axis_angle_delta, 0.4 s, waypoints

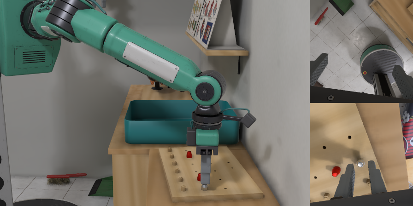R 198 -924 50, 0 0 -100, -63 -77 0, 23. L 552 371 437, 0 0 -100, 0 -100 0, 110. Base. Camera -349 -1546 431, 53 81 -24, 84 -55 0

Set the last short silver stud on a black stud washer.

right position: 0.1 0.1 -2.2
left position: 0.0 0.0 0.0; rotation: -0.67 -0.74 0.00 0.1
base: 0.0 0.0 0.0
